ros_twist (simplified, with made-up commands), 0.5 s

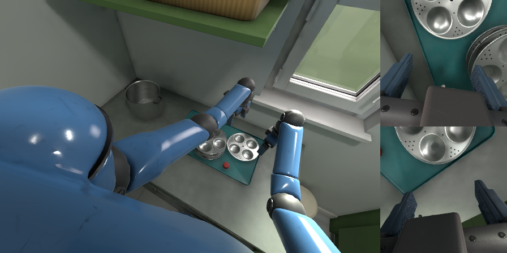R 615 -79 170, 1 3 -100, 92 -39 0, 94. L 696 116 170, -2 -6 -100, -93 38 0, 94. Base. Camera 92 39 864, 50 31 -81, 53 -85 0

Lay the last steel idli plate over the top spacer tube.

right_twist: {linear: {x: 0.001, y: 0.000, z: -0.104}, angular: {x: 0.00, y: 0.00, z: 0.00}}
right_gripper: {position: 0.094}
left_twist: {linear: {x: 0.001, y: 0.000, z: -0.101}, angular: {x: 0.00, y: 0.00, z: 0.00}}
left_gripper: {position: 0.094}
cmd_vel: {linear: {x: 0.000, y: 0.000}, angular: {z: 0.000}}
